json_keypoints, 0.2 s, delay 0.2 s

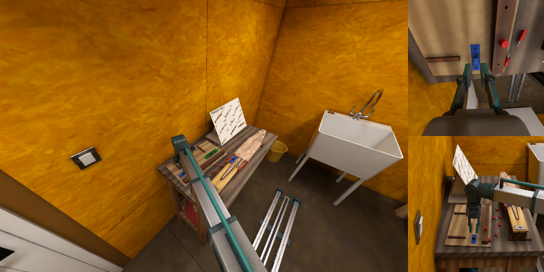R 362 702 74, 0 0 -100, -11 -99 0, 18. Base. Camera 20 226 788, 60 51 -62, 65 -76 0
{"arm": {"points": [361.5, 702.3, 194.2, 364.2, 721.0, 74.2, 360.0, 683.0, 74.3]}, "base": [0.0, 0.0, 0.000]}

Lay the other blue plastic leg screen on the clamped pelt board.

{"arm": {"points": [362.2, 701.6, 164.7, 364.1, 724.1, 44.8, 360.2, 680.1, 44.7]}}
